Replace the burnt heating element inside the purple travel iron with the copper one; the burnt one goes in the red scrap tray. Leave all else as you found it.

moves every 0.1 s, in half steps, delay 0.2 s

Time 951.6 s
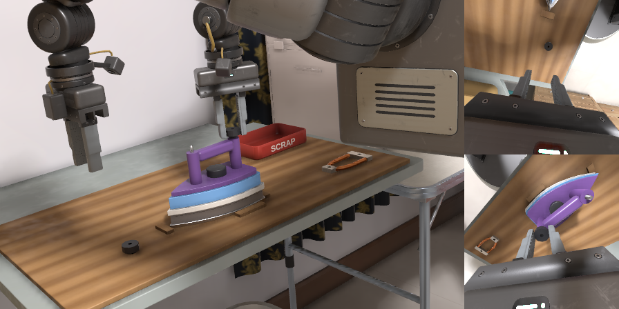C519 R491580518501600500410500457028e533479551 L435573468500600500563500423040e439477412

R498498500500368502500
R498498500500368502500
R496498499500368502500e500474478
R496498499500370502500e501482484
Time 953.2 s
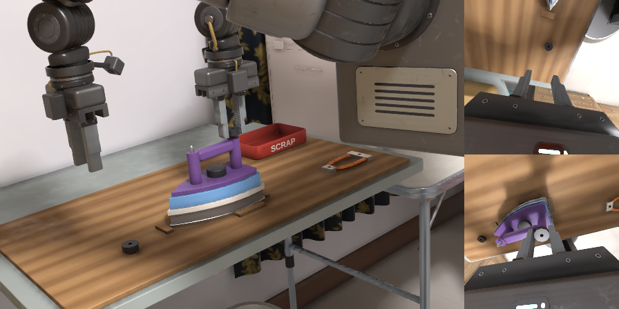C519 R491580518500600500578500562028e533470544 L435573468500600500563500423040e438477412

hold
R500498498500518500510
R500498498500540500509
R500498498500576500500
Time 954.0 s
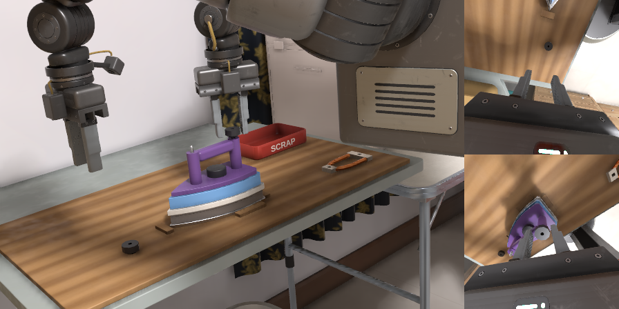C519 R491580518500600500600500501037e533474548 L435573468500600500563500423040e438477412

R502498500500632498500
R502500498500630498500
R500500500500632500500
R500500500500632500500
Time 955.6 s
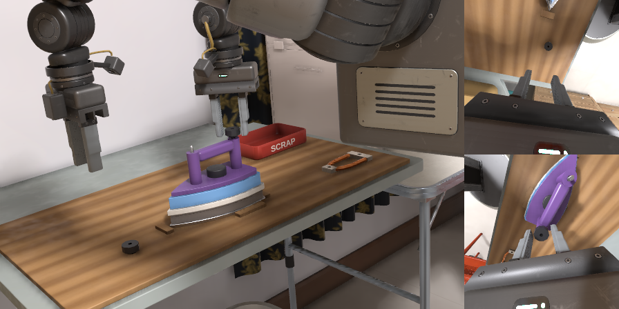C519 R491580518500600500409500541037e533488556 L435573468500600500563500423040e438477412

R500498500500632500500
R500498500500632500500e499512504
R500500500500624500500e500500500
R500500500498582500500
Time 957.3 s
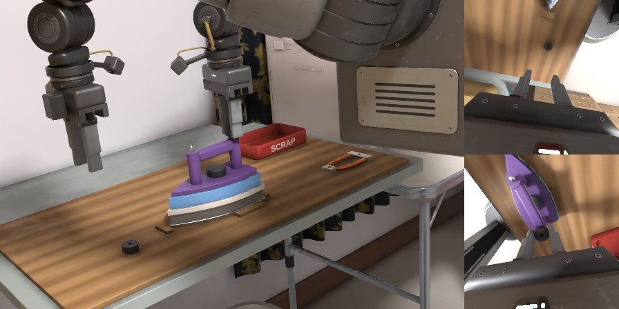C519 R491580518500600500435500576027e533483554 L435573468500600500563500423040e438477412

R500500502500368500500e501470482
R500500502500368500500
R500500502500368500500
R498500502500368500500
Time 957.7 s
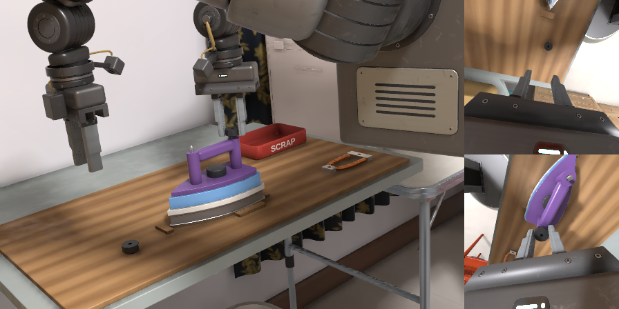C519 R491580518500600500400500499027e533478551 L435573468500600500563500423040e438477412

R498500502500368500500e498474477
R498500502500368502500
R498500500500368502500
R498500500500370502500
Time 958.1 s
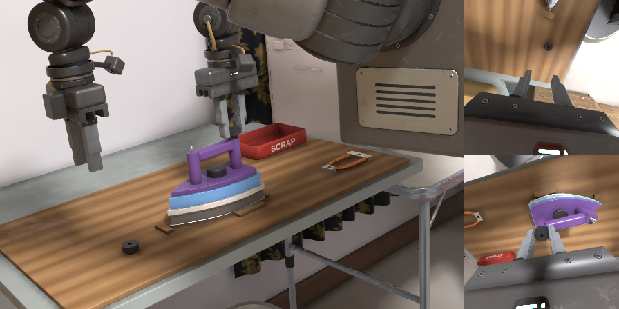C519 R491580518501600500438500421027e533473547 L435573468500600500563500423040e438477412

R496500499500370500500e500490490
R496500499500368500500e500498498
R496500499500368502500e500500500
R496500499500366502500e502500502
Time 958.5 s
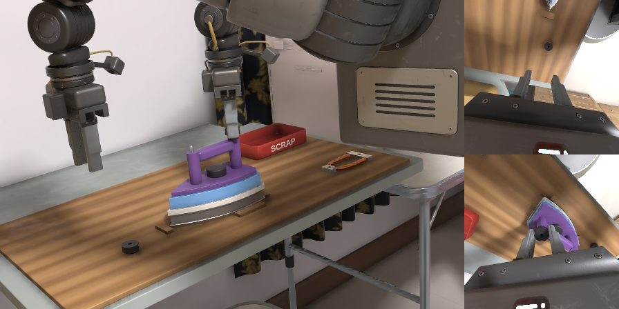C519 R491580518501600500522500402027e533471545 L435573468500600500563500423040e439477412

R496500497500368502500e500502502
R496500497498370500500
R498500498498368500500e500500500
R498500498500368502500e502500502
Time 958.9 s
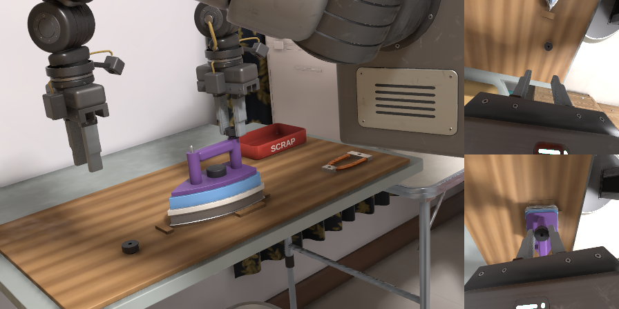C519 R491580518500600500590500456027e533471544 L435573468500600500563500423040e438477412

R498500498500370502500e501504506
R498498498500372500500
R500494498500388500500
R500490498500412500500
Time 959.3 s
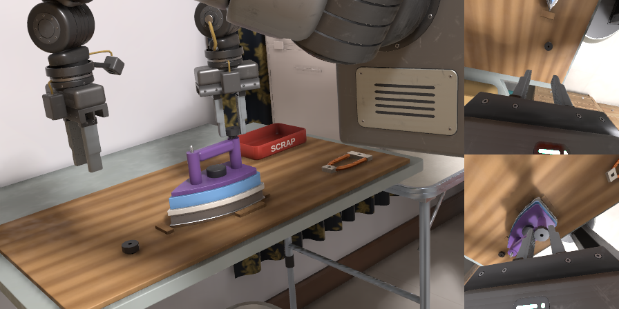C519 R491580518500600500591500542027e533470544 L435573468500600500563500423040e438477412

R500492498500450500500
R500496500500478500500
hold
hold
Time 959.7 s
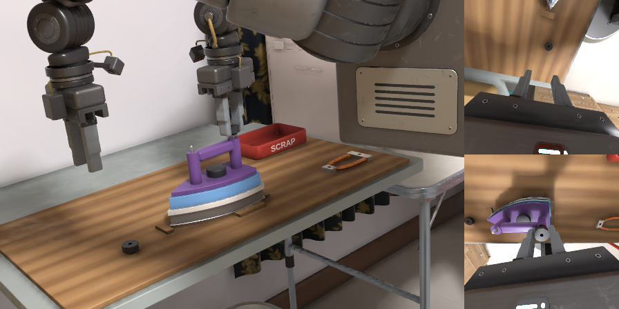C519 R491579518500600500558500581027e533468542 L435573468500600500563500423040e438477412

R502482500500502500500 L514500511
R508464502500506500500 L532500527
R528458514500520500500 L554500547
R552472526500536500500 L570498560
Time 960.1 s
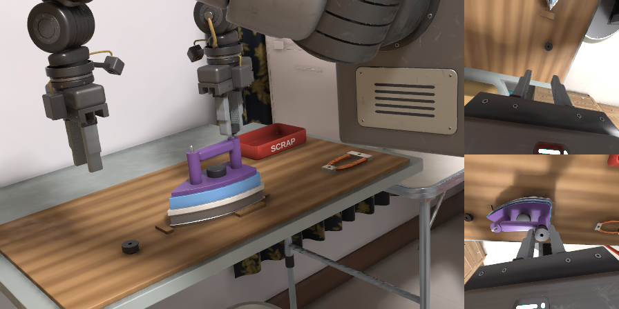C519 R491577518500600500558500581027e535465542 L436573470500600500563500423040e439477415

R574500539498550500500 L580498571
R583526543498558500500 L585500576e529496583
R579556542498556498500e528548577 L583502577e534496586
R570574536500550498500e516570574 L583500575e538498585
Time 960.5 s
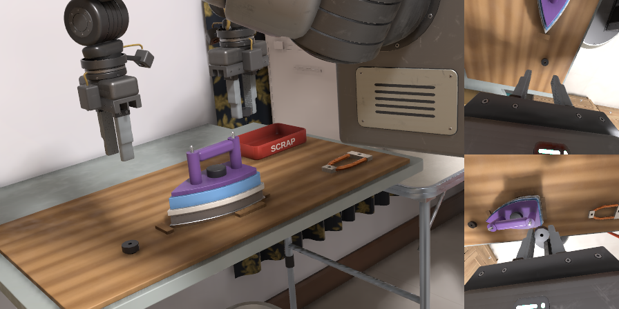C519 R501573523499600500577501564028e543463552 L450573481500600500563500423040e443477429

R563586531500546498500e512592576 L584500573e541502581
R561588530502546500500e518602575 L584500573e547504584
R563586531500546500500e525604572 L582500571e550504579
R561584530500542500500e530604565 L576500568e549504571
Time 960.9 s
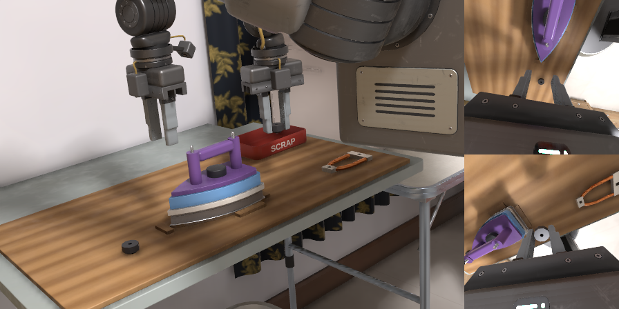C519 R515588530500600499594500534028e547480568 L466573496500600500563500423040e451477446

R552584524500536500500e529602552 L561500553
R535578517502526500500e518588534 L542500537
R519562508502514500500 L519500516
R506544501e504550511
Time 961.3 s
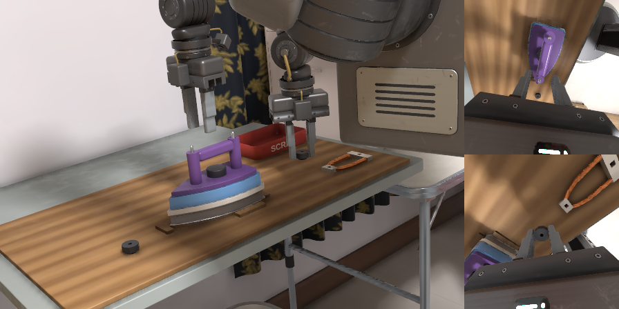C519 R526605536500600499600500507027e552500578 L480573509499600500563500423040e459477457

R500522500 L498500498
hold
hold
hold
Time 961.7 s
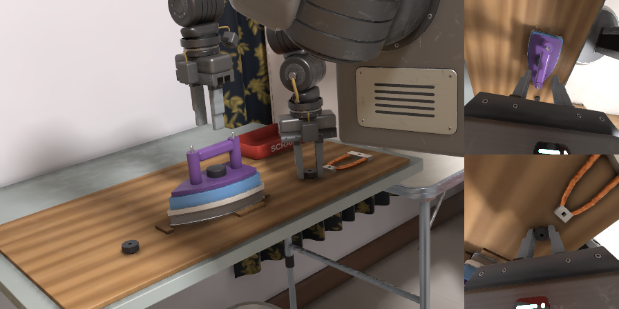C519 R528612537500600500600500503027e552506579 L481573510500600500563500423040e460477458

hold
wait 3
L502520500500498500500
L502542500500496500500
L502562500
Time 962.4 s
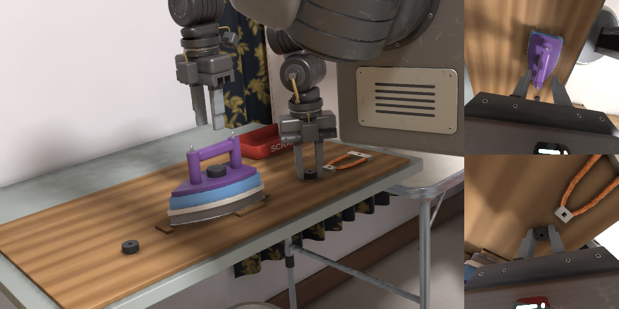C519 R528612537500600500600500503027e552506579 L482574510500600500564500423040e460478458

L500564500
L500552500
L500532498
L502514500
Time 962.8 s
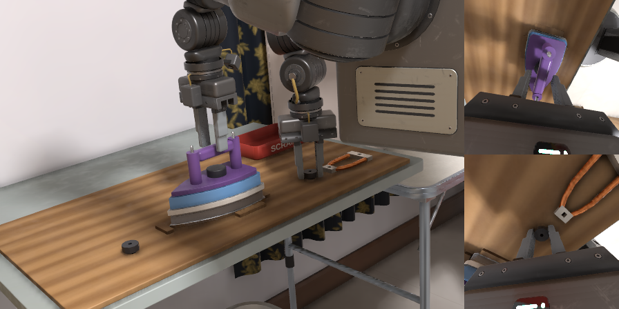C519 R528612537500600500600500503027e552506579 L482586510500600500565500424040e458487461

L500506500
hold
hold
hold
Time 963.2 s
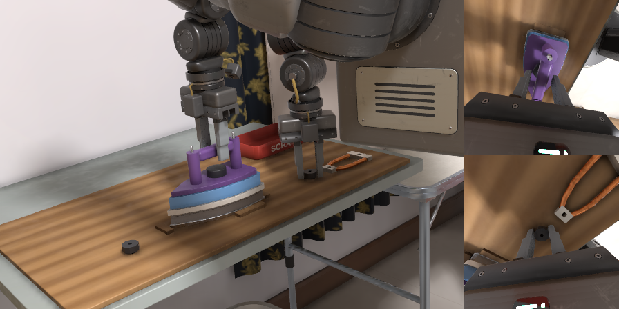C519 R528612537500600500600500503027e552506579 L482588510500600500565500424040e458488462

R500502500500500500512 L500498500500500500460
hold
hold
hold
hold
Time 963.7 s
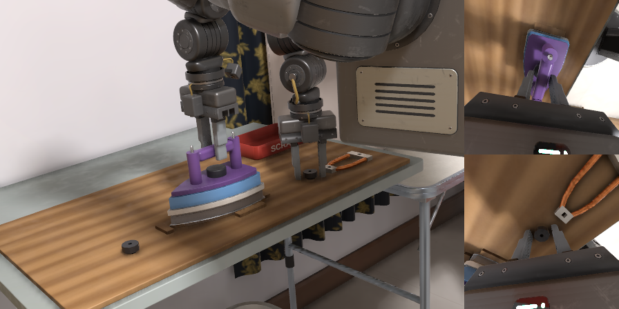C519 R528612537500600500600500503039e552506579 L482588510500600500565500424021e458488462

hold
L500490500
L500470500
L500446500
L500428498e509446483
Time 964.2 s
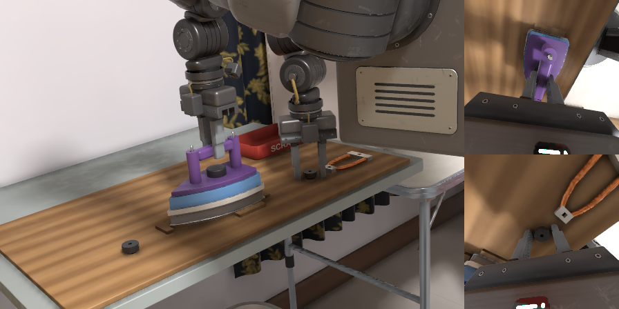C519 R528612537500600500600500503039e552506579 L482585510500600500565500424020e458487461

R500488498 L500420498e512440480
R500468498500502500500 L500418500e512442478
R493444495500520500500 L487428493e503452472
R480426490500552500500 L463440483e491460462
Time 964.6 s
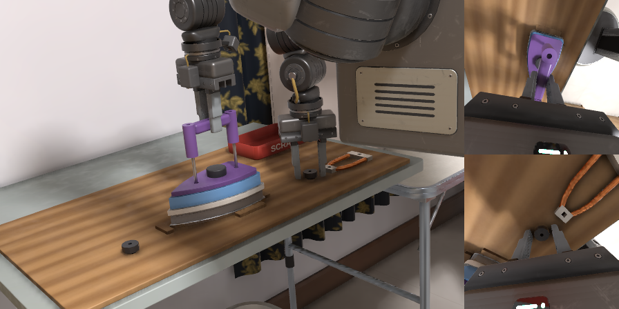C519 R528610537500600500600500503039e553504579 L482571510500600500565500424020e460476458

R467422483500584500500 L432462471e475474450
R459428478500604500500 L406488459e462492444
R456434475500616498500 L391504454e455504440
R454436475498618498500 L387510452e457508441
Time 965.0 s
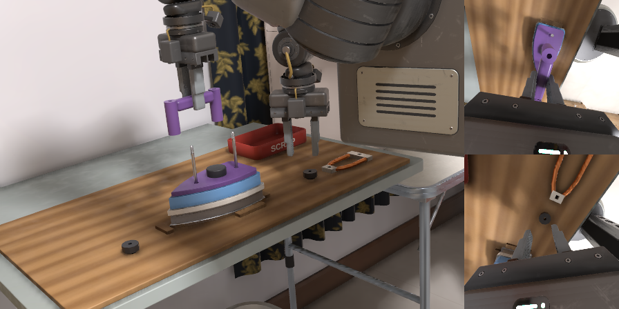C519 R523596534499600500590500456039e552493576 L471562505500600500565500424020e456471449

R456436475500618500500 L391522452500502500500e461516448
R458436477500616500500 L399538456
R460440476500616500500 L410558460
R456444475500618500500 L421576466
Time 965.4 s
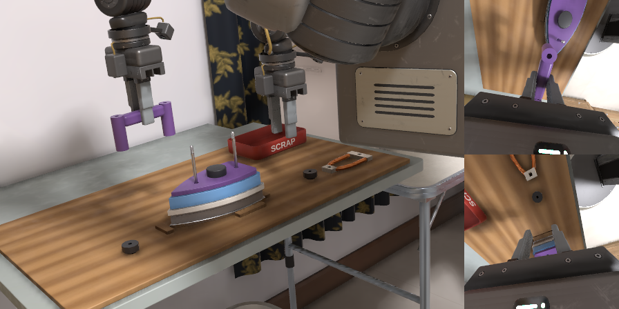C519 R514583529500600500531500405039e548485571 L449567496501600500564500423020e448474438

R456456477500618500500e477476469 L434594473
R456468475500618500500 L447606479
R458482476500618500500 L463608483e472588499
R458494476500618500500 L474606487e479586504
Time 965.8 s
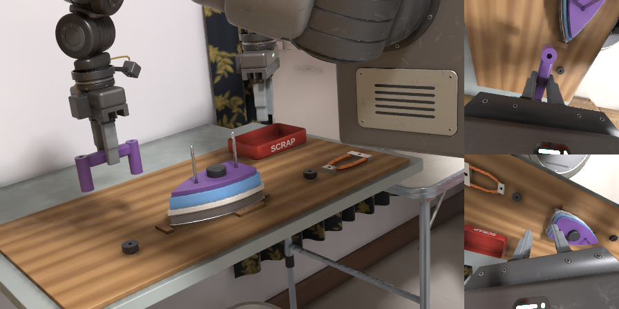C519 R505574524500600500454500411039e544481566 L435584490501600500564500423020e442486435

R458498477500618500500e468498465 L485590493
R458500477500616500500e470496464 L492564498
R458498476500618500500e470504466 L500538500
R460500474500616500500e470504466
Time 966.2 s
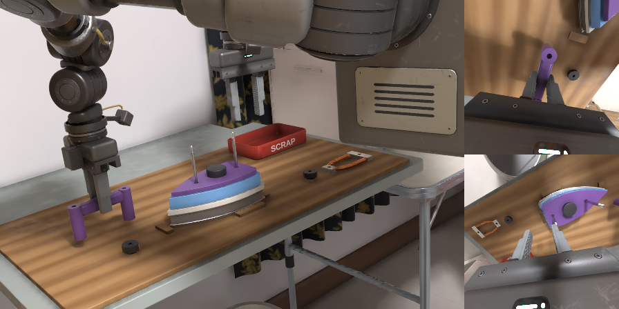C519 R497573520500600500404500472039e538481559 L431602488500600500564500423020e439500436

R460500476500614500500e470500464
R458500477500612500500e472506466
R463500481500598500500e477508471
R472500486500574500500e485498475
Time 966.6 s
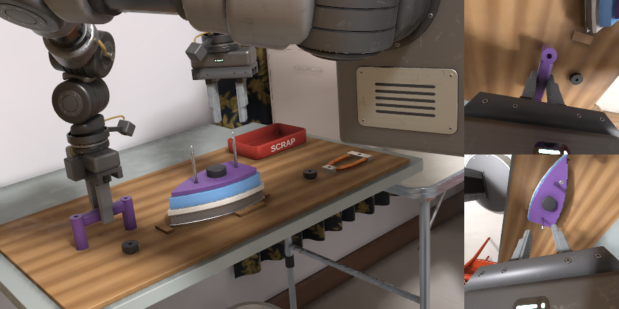C519 R488573515500600500412500548039e532482552 L432604488500600500564500423020e439501436

R483498491500546500500e491492482
R493498497500522500500
hold
hold
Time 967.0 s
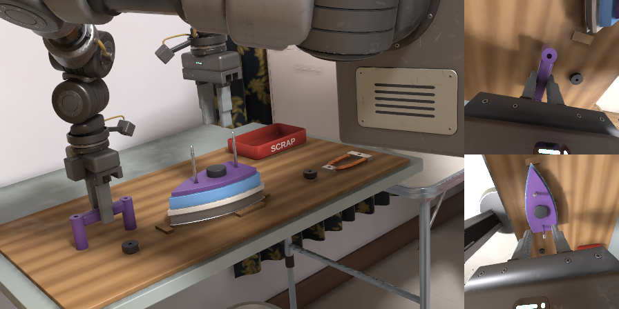C519 R485573512500600500435500576039e530482548 L432604488500600500564500423020e438501436

hold
hold
hold
R500500500500500500512 L500500500500500500512
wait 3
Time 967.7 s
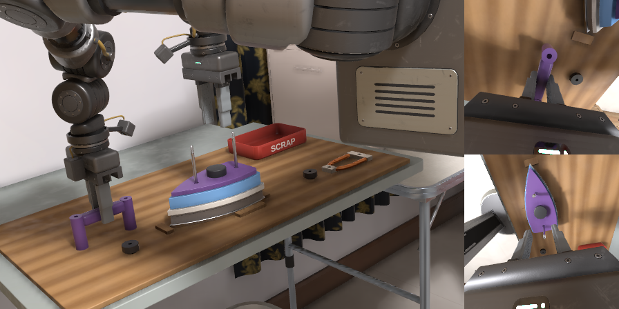C519 R484573513500600500435500576042e530482548 L432604488500600500564500423020e438501436

hold
hold
R495508495 L500490500
R485524485 L500472500
R483548482 L504446501502500498500
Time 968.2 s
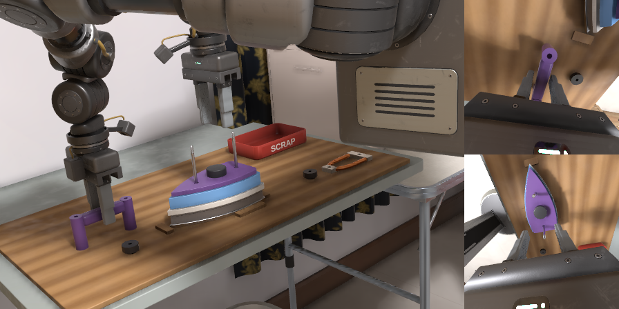C519 R484573513500600500435500576051e530482548 L432604488500600500564500423032e438501436

R488572488 L510422502503500494500
R496584497 L537424509516500479500
R502580502 L581448524535500456500
R500564500 L612472532551500437500
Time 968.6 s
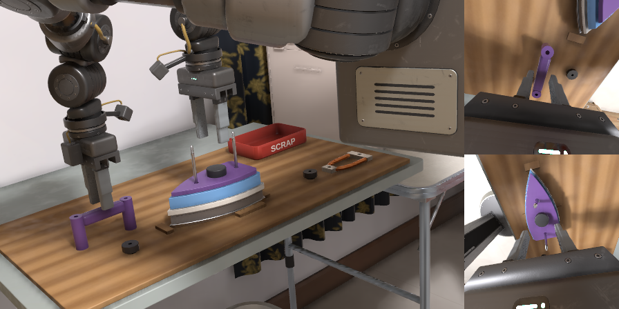C519 R482583510501600500435501576051e525491546 L433593489502600502564500423032e438494431

R498546498e493526497 L626480535559498428500e462584381
R498524498 L620480532558498430500
L614482532553498435500
L597492533543500447500
